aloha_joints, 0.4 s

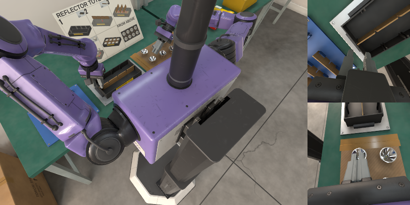R joints 60 79 109 107 -30 -83 122, 429 -253 60, -10 70 -71, 99 14 0, 4. L joints 146 15 31 121 -31 -50 25, 411 119 80, 1 0 -100, -68 -73 0, 26. Torso joints 737. Base. Camera -120 245 726, 38 -35 -86, -64 -76 3
[2.546, 0.267, 0.540, 2.108, -0.541, -0.876, 0.435, 0.28, 1.044, 1.385, 1.897, 1.874, -0.517, -1.449, 2.121, 0.04, 0.737, 0.000, 0.000, 0.000]

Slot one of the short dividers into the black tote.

[2.664, 0.304, 0.359, 2.199, -0.492, -0.802, 0.600, 0.28, 1.044, 1.385, 1.897, 1.874, -0.518, -1.448, 2.121, 0.07, 0.737, 0.000, 0.000, 0.000]
